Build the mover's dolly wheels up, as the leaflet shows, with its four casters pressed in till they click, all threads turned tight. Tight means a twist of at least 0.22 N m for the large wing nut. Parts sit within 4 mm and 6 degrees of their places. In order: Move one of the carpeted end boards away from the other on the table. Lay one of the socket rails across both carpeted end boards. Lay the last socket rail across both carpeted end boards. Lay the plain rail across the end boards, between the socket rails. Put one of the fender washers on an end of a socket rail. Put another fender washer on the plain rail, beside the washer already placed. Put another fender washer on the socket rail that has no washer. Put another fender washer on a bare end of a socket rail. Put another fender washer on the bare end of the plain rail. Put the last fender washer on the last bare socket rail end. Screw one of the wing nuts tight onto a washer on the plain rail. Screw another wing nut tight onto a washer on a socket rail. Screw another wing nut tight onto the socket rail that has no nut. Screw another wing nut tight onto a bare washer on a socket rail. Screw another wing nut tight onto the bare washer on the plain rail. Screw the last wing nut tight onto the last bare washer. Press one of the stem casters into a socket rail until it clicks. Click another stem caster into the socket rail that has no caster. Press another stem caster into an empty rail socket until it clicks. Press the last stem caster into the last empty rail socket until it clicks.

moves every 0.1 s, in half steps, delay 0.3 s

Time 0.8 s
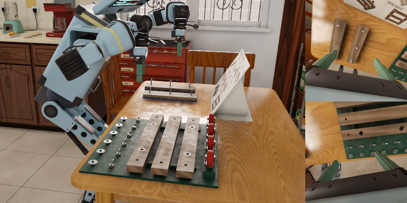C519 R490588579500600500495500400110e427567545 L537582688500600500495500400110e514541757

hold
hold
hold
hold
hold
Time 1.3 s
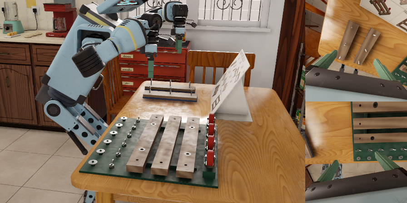C519 R498588591499600499502500400110e440566554 L537582702500600500502500400110e508541773

hold
hold
L498500513
L495500528
L492500552
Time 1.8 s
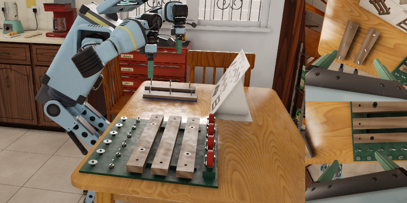C519 R498588591500600500502500400110e439567553 L537582702500600500502500400110e508541772

L489500575
L487500594
L484500604e469506597
L483498607e462506596
L482498608e457510592
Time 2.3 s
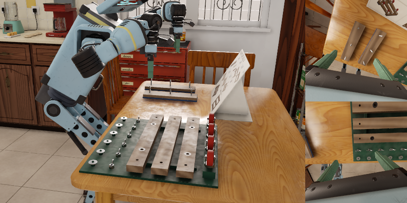C519 R498588591500600500502500400110e439567553 L535582715501600500502500400110e506542782

L483500610e452514588
L484500609e444510585
L484500609
L483500607
L484500609
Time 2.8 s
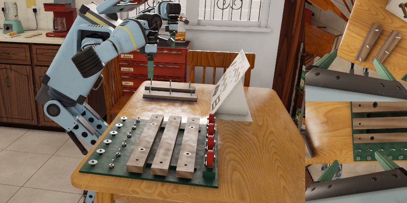C519 R498588591500600500502500400110e439567553 L530582744500600500502500400110e496545808

L484500609
L483500610
L483498605e433514548
L485498597e439508538
L489500584
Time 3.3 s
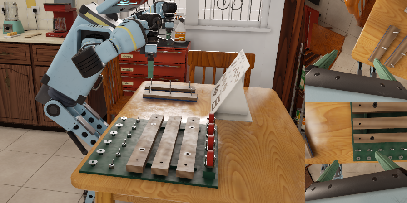C519 R498588591500600500502500400110e439567553 L526582773500600499502499400110e479550827

L492500561
L495500537
L497500515502500499500
hold
L500500500
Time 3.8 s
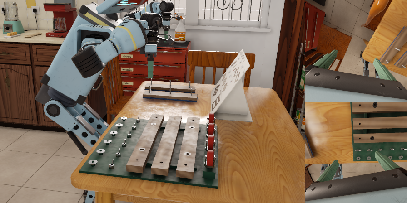C519 R498588591500600500502500400110e440567553 L522582795500600499502499400110e464554837

hold
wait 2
R500504500502502499500
R503508501504504500500
R505514502505506502500
R506518503508508502500
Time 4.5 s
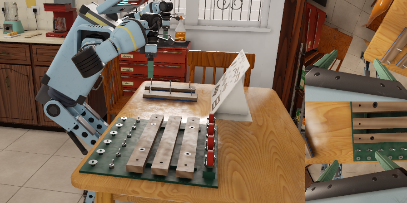C519 R498588591500600500502500400110e440567553 L522582797501600500502500400110e463554838

R507522505510510501500e503534501
R509526509512512500500e506540503
R512528514512514500500e509542504
R514532517513514502500e513540507
R520536523514514504500e518544508
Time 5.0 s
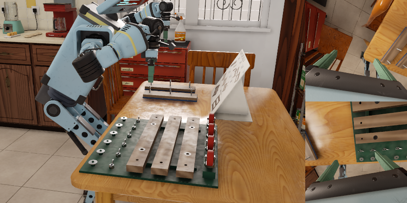C519 R499593592499600507495507400110e440571554 L522582797501600500502500400110e463554838

R524538530516512505500e525546512
R526538538516512505500e528548514
R529538545516512505500e536550519
R533536555515510506500e542548523
R533534564516506507500e548546526
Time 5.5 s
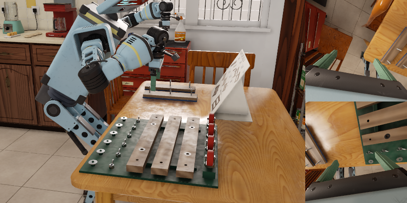C519 R504602598497598520482519404110e444582556 L522582796501600500502500400110e463554838

R535532572513504507500e556540531
R537528580511504508500e562536534
R536522587508502507500e566528537
R534518591506500506500e571520543
R531512595503498505500e570514544
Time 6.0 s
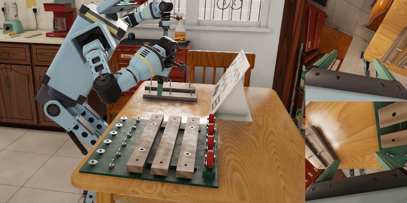C519 R513611615493594533473530408110e456595562 L522582796501600500502500400110e463554838

R528508597500496504500e572504547
R523504597497496504500e573496549
R521502596494494501500e571488550
R516500592490494499500e569480551
R510498586489494497500e565472551
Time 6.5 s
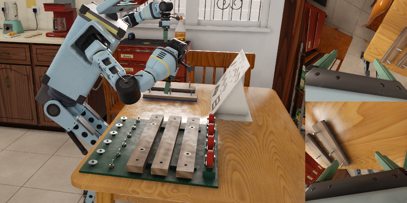C519 R521615640487593535473531409110e475600574 L522582796501600500502500400110e463554838

R507498579486496496500e557470551
R505498572486496496500e553466551
R505498563485496494500e549462548
R503500555484496493500e543460545
R501500547484498491500e536460542
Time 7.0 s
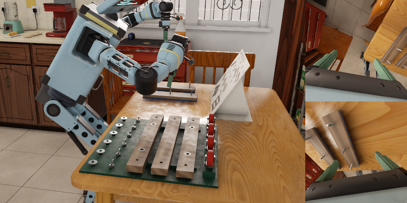C519 R525615663487596524478521405110e494594588 L522582796501600500502500400110e463554838

R502500540484498491500e531460540
R502500533486498492500e525462534
R503500526489498492500e520466528
R503502521489500492500e516474525
R502500517490500494500e513478525
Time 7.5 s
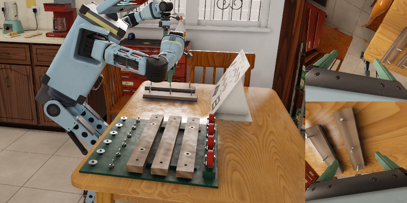C519 R525615676493599509482507402110e505583600 L522582797501600500502500400110e463554838

R502500512493500495500e510482518
R501500506495500496500e505488509
Re502494504
hold
hold
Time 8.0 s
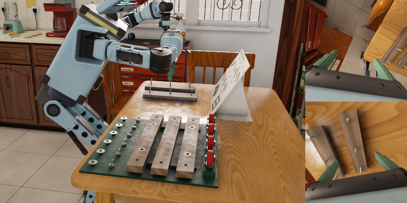C519 R526616681499600500482500402110e509576607 L522582797501600500502500400110e463554838

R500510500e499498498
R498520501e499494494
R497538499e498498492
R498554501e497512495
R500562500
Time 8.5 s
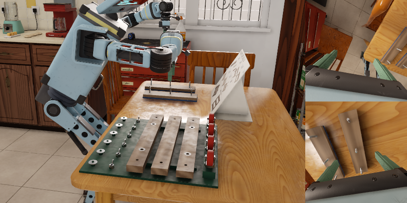C519 R526617681499600499482499402110e509575607 L522582797501600500502500400110e463554838

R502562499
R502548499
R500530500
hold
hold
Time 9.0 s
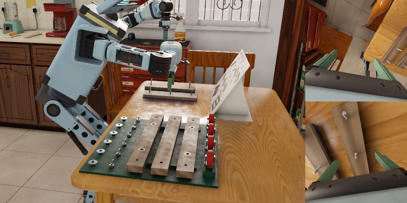C519 R526631681499600499482499402110e508579606 L522582796501600500502500400110e463554838

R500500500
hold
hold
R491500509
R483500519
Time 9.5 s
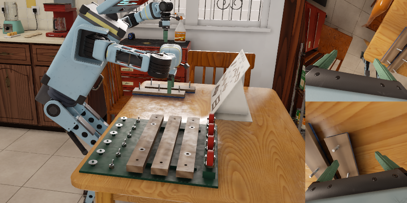C519 R526634681499600500482499402110e508581606 L522582796501600500502500400110e463554838

R480500522
R481498520499498498500
R488498511
R496500505
hold
